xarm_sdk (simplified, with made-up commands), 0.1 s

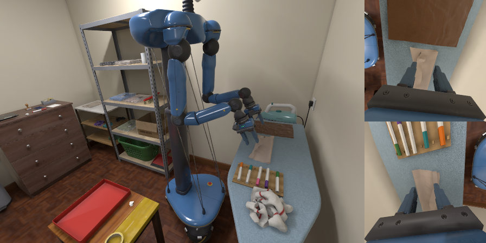R 441 -121 981, 45 0 -89, -89 0 -45, 44. L 444 125 981, 45 0 -89, 89 0 45, 44. Base. Camera 526 -964 1476, -48 78 -41, 86 50 -8
right.set_servo_cartesian([441.3, -121.4, 981.1, -153.1, 0.0, -90.0])
right.set_gripper_position(394)
left.set_servo_cartesian([443.8, 124.9, 981.1, 153.1, -0.1, 90.1])
left.set_gripper_position(395)
base.move(0.0, 0.0, 0.0)

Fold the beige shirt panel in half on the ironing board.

right.set_servo_cartesian([446.0, -120.8, 984.9, -154.8, 0.2, -90.0])
left.set_servo_cartesian([447.9, 124.7, 985.0, 154.9, -0.2, 90.1])
